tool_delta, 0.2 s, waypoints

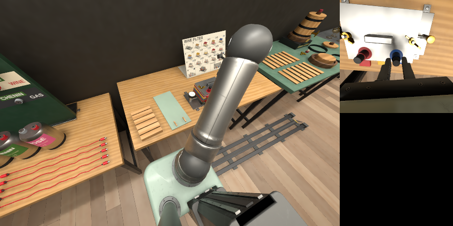R 346 522 598, 0 100 0, 83 0 56, 24. Base. Camera 677, 0 83 56, 100 0 0

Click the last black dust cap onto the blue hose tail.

R500500450500501500540 B500500500
